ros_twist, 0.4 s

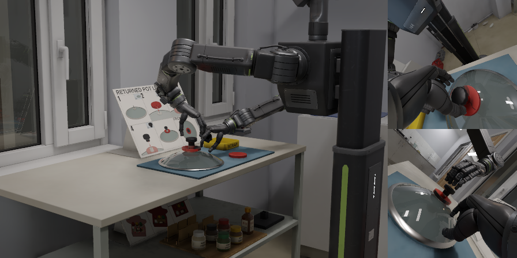R 476 46 54, 24 47 -85, 40 75 53, 18, tips 13 18 104, 13 61 106, 5 36 63, -8 34 56, -18 33 50. L 474 142 122, -1 -1 -100, 88 47 -1, 58, tips 13 -4 105, 18 -74 105, 3 -74 105, -11 -75 102, -23 -76 91. Base. Camera -732 1701 494, 60 -78 -18, -79 -61 0

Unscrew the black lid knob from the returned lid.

right_twist: {linear: {x: -0.001, y: 0.001, z: -0.005}, angular: {x: 0.00, y: 0.00, z: 0.00}}
right_gripper: {position: 0.018}
right_thumb: {thumb_x: 0.000, thumb_y: 0.000, thumb_z: 0.000}
right_index: {index_x: 0.000, index_y: 0.000, index_z: 0.000}
right_middle: {middle_x: 0.000, middle_y: 0.000, middle_z: 0.000}
right_ring: {ring_x: 0.000, ring_y: 0.000, ring_z: 0.000}
right_little: {little_x: 0.000, little_y: 0.000, little_z: 0.000}
left_twist: {linear: {x: -0.001, y: -0.001, z: -0.029}, angular: {x: 0.00, y: 0.00, z: -0.27}}
left_gripper: {position: 0.058}
left_thumb: {thumb_x: 0.000, thumb_y: 0.000, thumb_z: 0.000}
left_index: {index_x: 0.000, index_y: 0.000, index_z: 0.000}
left_middle: {middle_x: 0.000, middle_y: 0.000, middle_z: 0.000}
left_ring: {ring_x: 0.000, ring_y: 0.000, ring_z: 0.000}
left_little: {little_x: 0.000, little_y: 0.000, little_z: 0.000}
cmd_vel: {linear: {x: 0.000, y: 0.000}, angular: {z: 0.000}}
